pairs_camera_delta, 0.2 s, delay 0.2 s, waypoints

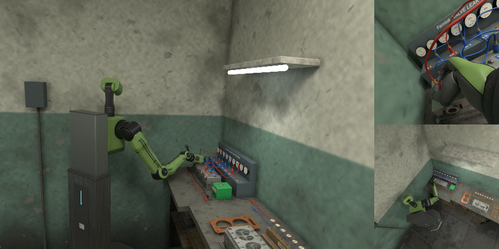R 104 288 2009, 9 29 95, 99 10 -13, 1, tips 18 35 105, 18 57 108, 7 45 62, -10 43 55. Base. Camera 1513, 5 -99 -16

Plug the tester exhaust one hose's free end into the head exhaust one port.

position x=-2 y=+2 z=-6 rotation rx=+0.6 ry=+0.0 rz=-0.2 grip=-1 thumb thumb_x=+3 thumb_y=+22 thumb_z=-13 index index_x=+6 index_y=-22 index_z=-18 middle middle_x=+0 middle_y=+0 middle_z=+0 ring ring_x=+0 ring_y=+0 ring_z=-1 | base forward=+0 left=+0 turn_left=+0.0
